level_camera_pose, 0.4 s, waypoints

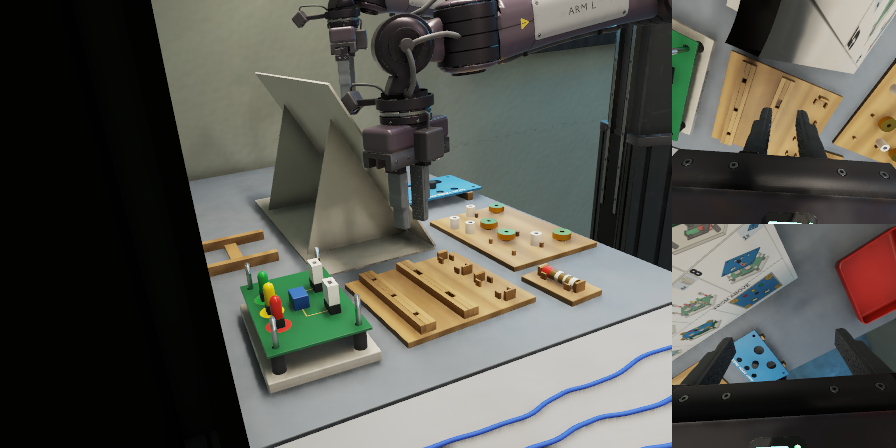R 16 110 1054, 0 100 0, 10 0 99, 110. L 78 228 608, 1 100 -3, 75 1 67, 26. Base. Camera 322, -3 36 93, 100 9 0
R504527514500600500510500599110 L519557402501600497575501567026 B500500500

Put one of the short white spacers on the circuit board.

R504528514 L542564429501600499535500594026
